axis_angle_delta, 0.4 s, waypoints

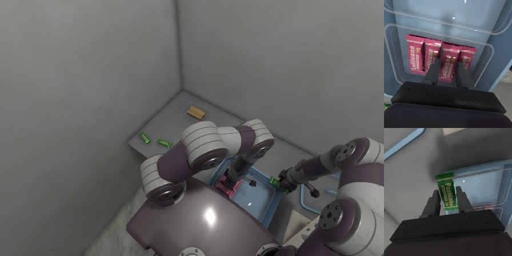R 422 -195 131, 0 0 -100, -100 6 0, 39. L 313 14 56, 0 0 -100, -100 5 0, 39. Base. Camera 1 40 938, 45 33 -83, 58 -81 0

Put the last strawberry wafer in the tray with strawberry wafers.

right position: 0.0 0.0 0.0; rotation: -0.71 0.70 -0.02 0.1; gripper: 3.7
left position: -0.1 0.1 -0.7; rotation: 0.39 0.86 0.33 0.1; gripper: 4.2
base: 0.0 0.0 0.0
